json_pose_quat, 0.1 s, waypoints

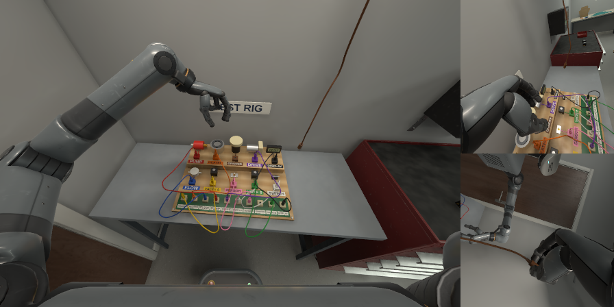R 490 -220 760, 73 58 -37, -59 80 10, 7, tips 16 34 123, 25 59 125, 6 57 125, -14 43 56. L 551 39 333, -28 -21 -94, -58 81 -1, 37, tips 17 -20 124, 26 -73 125, 6 -74 125, -13 -40 67. Base. Head 0 49. Camera 129 0 643, 66 0 -75, 0 -100 0
{"right": {"position": [0.490, -0.220, 0.760], "rotation": [0.519, -0.233, 0.794, 0.213], "gripper": 0.007, "thumb": [0.016, 0.034, 0.123], "index": [0.025, 0.059, 0.125], "middle": [0.006, 0.057, 0.125], "ring": [-0.014, 0.043, 0.056]}, "left": {"position": [0.551, 0.039, 0.333], "rotation": [0.166, 0.302, -0.937, 0.056], "gripper": 0.037, "thumb": [0.017, -0.020, 0.124], "index": [0.026, -0.073, 0.125], "middle": [0.006, -0.074, 0.125], "ring": [-0.013, -0.040, 0.067]}, "base": [0.000, 0.000, 0.000], "head": [0.000, 0.849]}

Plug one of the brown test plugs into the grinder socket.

{"right": {"position": [0.483, -0.154, 0.791], "rotation": [0.525, -0.236, 0.790, 0.211], "gripper": 0.000, "thumb": [0.018, 0.047, 0.119], "index": [0.024, 0.052, 0.122], "middle": [0.006, 0.052, 0.122], "ring": [-0.013, 0.043, 0.056]}, "left": {"rotation": [0.162, 0.303, -0.937, 0.057], "index": [0.026, -0.074, 0.125]}, "head": [-0.005, 0.845]}
